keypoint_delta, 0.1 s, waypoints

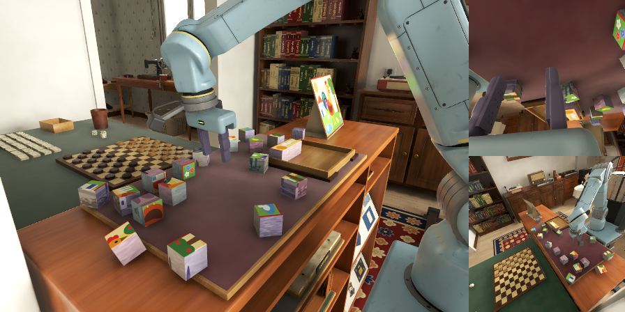R -53 192 562, 13 99 9, -69 2 73, 49. Base. Camera 309, 0 34 94, 100 0 0

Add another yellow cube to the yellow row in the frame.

R437512425512498502512497514 B500500500
